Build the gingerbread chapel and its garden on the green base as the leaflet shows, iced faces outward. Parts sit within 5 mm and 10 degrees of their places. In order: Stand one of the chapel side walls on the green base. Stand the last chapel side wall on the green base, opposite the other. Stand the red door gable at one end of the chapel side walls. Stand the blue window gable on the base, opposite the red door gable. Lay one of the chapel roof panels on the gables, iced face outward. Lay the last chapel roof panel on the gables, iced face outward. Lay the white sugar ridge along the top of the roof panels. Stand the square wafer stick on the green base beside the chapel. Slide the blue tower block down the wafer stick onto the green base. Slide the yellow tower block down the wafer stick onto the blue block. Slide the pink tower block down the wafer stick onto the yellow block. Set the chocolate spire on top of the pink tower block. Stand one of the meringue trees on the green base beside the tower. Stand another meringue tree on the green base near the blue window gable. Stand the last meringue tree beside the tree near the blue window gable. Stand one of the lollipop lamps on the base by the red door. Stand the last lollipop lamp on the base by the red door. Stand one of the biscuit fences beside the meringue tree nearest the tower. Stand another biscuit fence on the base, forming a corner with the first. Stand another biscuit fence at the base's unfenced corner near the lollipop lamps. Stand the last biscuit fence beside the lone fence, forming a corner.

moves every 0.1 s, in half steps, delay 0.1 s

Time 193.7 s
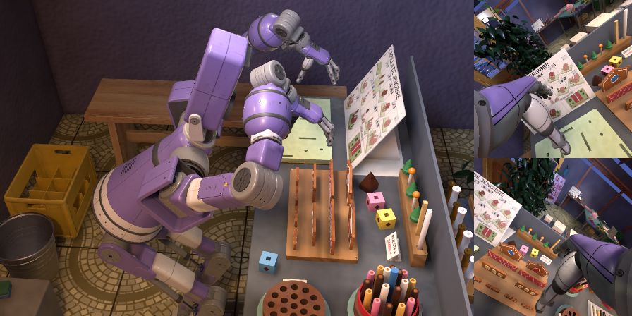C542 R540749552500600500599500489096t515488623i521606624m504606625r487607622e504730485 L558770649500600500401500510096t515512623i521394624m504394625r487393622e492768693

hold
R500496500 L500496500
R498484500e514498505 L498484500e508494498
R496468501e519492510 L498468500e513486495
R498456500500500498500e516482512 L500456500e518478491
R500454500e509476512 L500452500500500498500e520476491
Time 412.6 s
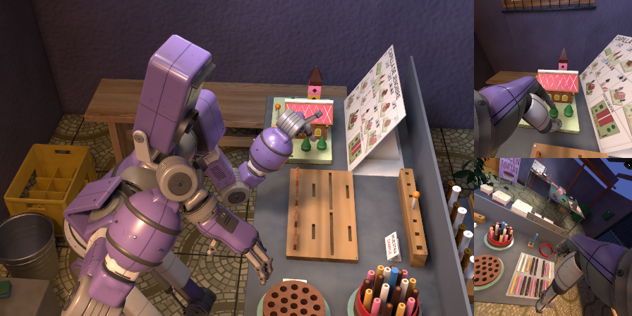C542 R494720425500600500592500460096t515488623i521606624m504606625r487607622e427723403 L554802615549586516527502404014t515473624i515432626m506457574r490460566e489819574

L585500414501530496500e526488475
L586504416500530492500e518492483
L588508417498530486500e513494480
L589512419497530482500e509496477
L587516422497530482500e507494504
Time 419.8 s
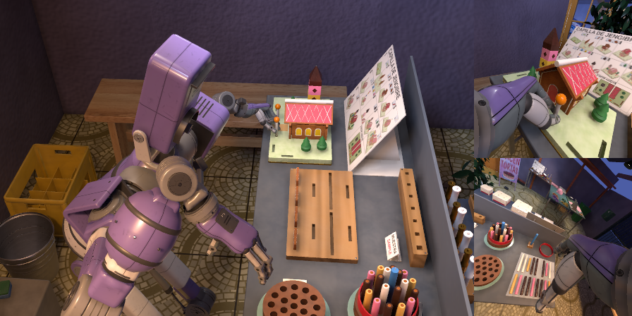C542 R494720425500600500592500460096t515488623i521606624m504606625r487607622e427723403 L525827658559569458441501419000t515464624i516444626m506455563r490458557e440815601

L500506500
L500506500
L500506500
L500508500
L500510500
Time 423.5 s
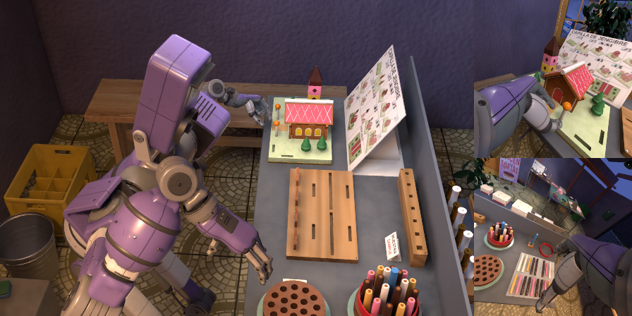C542 R494720425500600500592500460096t515488623i521606624m504606625r487607622e427723403 L515819661551571451430500428014t515474625i515432626m507457574r490460566e435809607

L486466477508558506500e508458556
L494474475510558506500
L497478474509558504500
L501482471509558504500
L503482470511558503500
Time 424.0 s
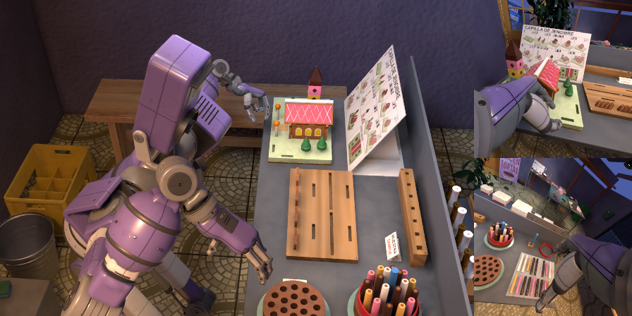C542 R494720425500600500592500460096t515488623i521606624m504606625r487607622e427723403 L511811653517578439404500474014t515474625i515432626m507457574r490460566e437798621

L505484470511556501500e522460538
L506486467510556499500e510446541
L508488465510558499500e509440541
L508490465510556498500e516444537
L509490465509556496500e521444534
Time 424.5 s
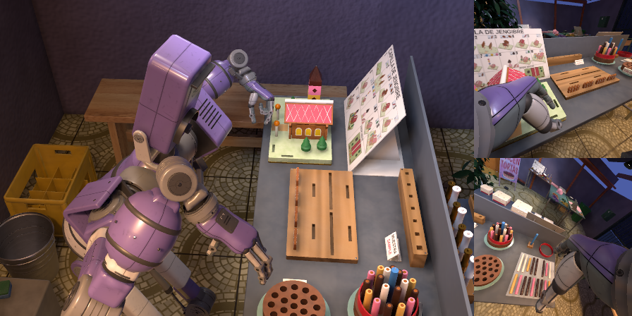C542 R494720425500600500592500460096t515488623i521606624m504606625r487607622e427723403 L511808645485584448404500527014t515474625i515432626m507457574r490460566e441786632

L509490465511558495500e526446530
L511492464509558496500e532448527
L511494464509556494500e535458522
L511496464508556492500e534458518
L513496464506556492500e539464515
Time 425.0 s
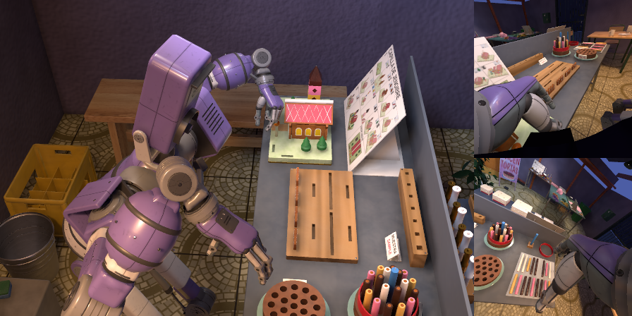C542 R494720425500600500592500460096t515488623i521606624m504606625r487607622e427723403 L513806636467589469431500573014t515474625i515432626m507457574r490460566e449772639

L513496464506558490500e540466512
L514500465504556491500e542468510
L514500465504556491500e541474506
L514500465501556489500e544482503
L514502465501558489500
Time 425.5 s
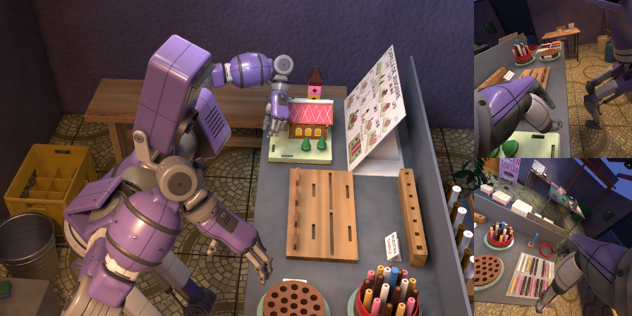C542 R494720425500600500592500460096t515488623i521606624m504606625r487607622e427723403 L517805627465593493479500598014t515474625i515432626m507457574r490460566e460763643

L516504467499556490500
L516504467499556488500
L515504469497556488500
L515506469497556488500
L517506471496556491500
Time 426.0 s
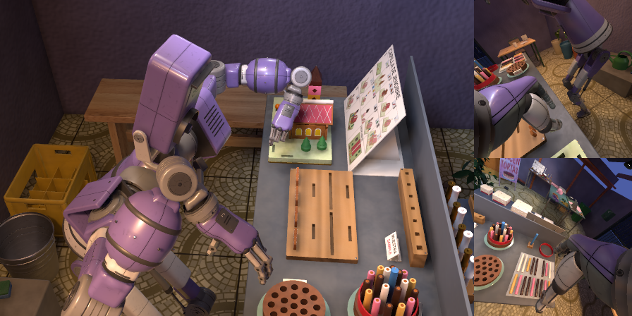C542 R494720425500600500592500460096t515488623i521606624m504606625r487607622e427723403 L521807619475597508532500595014t515474625i515432626m507457574r490460566e472760642

L518508473494556491500
L516508475494556491500
L516510475494556491500
L518510475492556492500
L519512477490556494500
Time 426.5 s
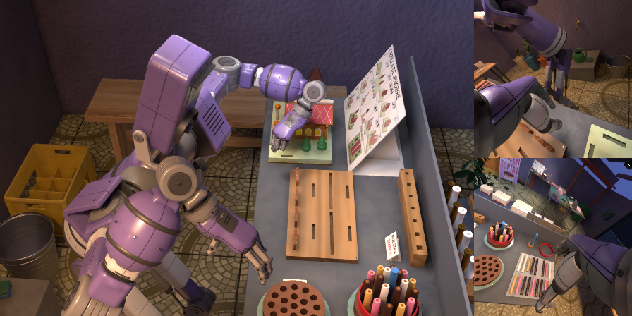C542 R494720425500600500592500460096t515488623i521606624m504606625r487607622e427723403 L527809612489599512576500565014t515474625i515432626m507457574r490460566e484756640

L521514478490556494500
L523516478488556495500
L525518477489556497500
L529524476489556497500
L535532475489554499500
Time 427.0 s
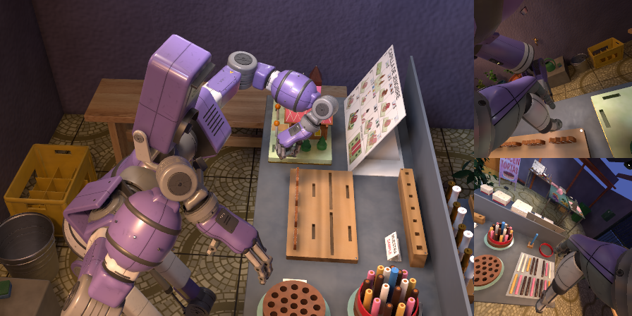C542 R494720425500600500592500460096t515488623i521606624m504606625r487607622e427723403 L533814605498600505599501516014t515474625i515432626m507457574r490460566e496749635

L536542478494540500500
L533542483496524499500e545492466
L519526493498512499500
L506508499
L500500500
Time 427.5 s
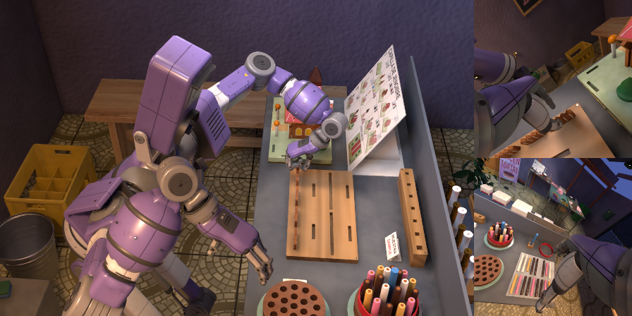C542 R494720425500600500592500460096t515488623i521606624m504606625r487607622e428724403 L541823601499600501599501489014t515474625i515432626m507457574r490460566e509745627

hold
L500502500
L502512500
L500522500t500496500i500504500
L500526500t500494500i500507500
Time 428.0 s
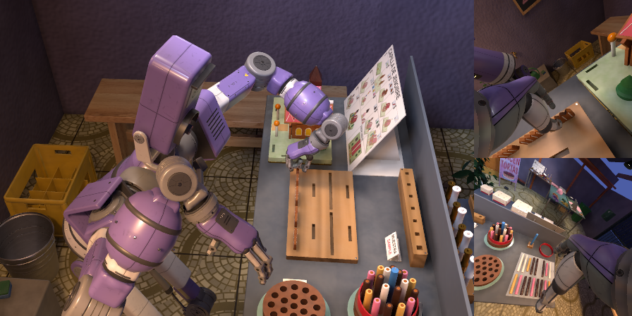C542 R494720425500600500592500460096t515488623i521606624m504606625r487607622e428724403 L541824601500600501599500489014t515474625i515433626m507457574r490460566e509745627

L500526500t500494500
L500518500t500494500i501507500
L500508500t500495500i501507500
Lt500495500i501507500
Lt500494499i501507499
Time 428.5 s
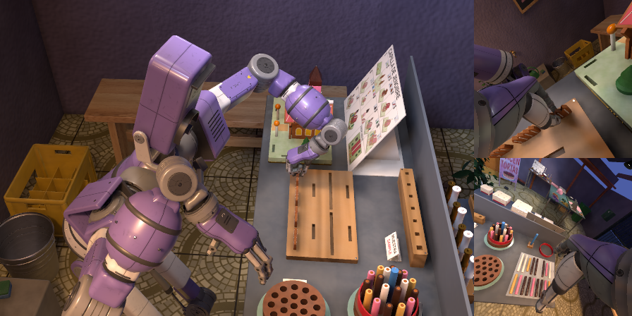C542 R494720425500600500592500460096t515488623i521606624m504606625r487607622e428724403 L541829601500600501599500489001t515465625i516443626m507457574r490460566e511746625

Lt500498499i501504499
Lt500495498i501507498
Lt501490497i502510496m500500497r500500497
Lt501487496i502513495
L500498500m500500497r500500497
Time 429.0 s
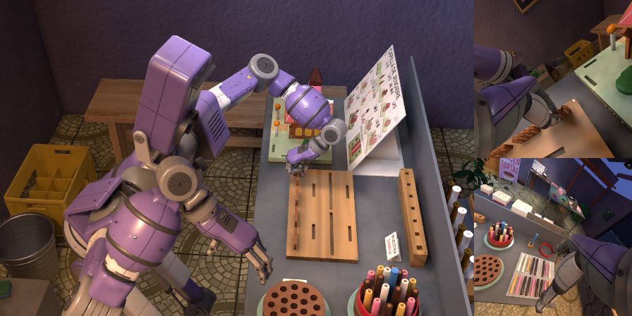C542 R494720425500600500592500460096t515488623i521606624m504606625r487607622e427724403 L541829601500600501599500489000t515464624i517446626m507457573r490460564e511746625

L500484500m500500497r500500497
L497468503m500500497r500500497
L480464511498498500500m500500497r500500497
L461468525496492501500m500500497r500499497
L440470548492480502500
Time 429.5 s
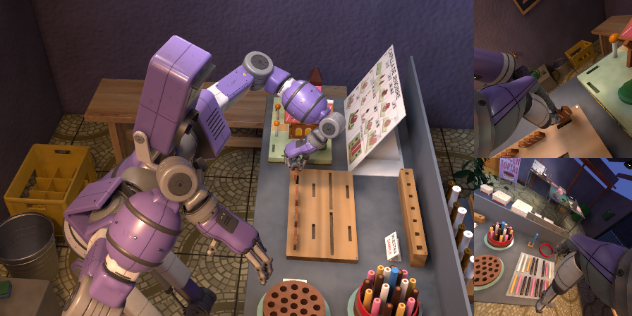C542 R494720425500600500592500460096t515488623i521606624m504606625r487607622e428724403 L536822603500600499600500492000t515464624i517446626m507457568r490460559e503747631

L430472566488466501500m500500497r500499497e387548560
L435478568484456502500
L446484563484452502500
L458488554484450500500t502488496m500499498r500499499e416526520
L464486553483448498500e423514514
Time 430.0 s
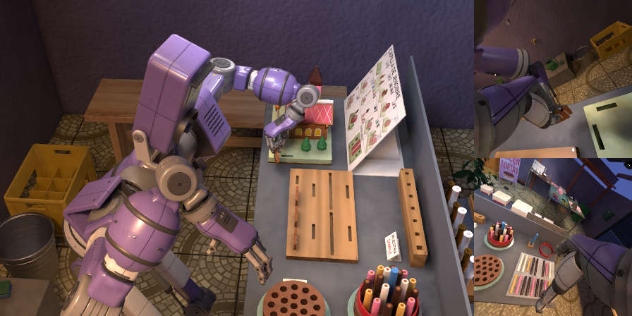C542 R494720425500600500592500460096t515488623i521606624m504606625r487607622e427723403 L522816618502599486596502527000t515464624i517446626m507456565r490459556e479758641

L467486550485450498500e428508508
L470488551486450495500e431502505
L472490551488450493500
L474488550488450493500
L476488552487448491500
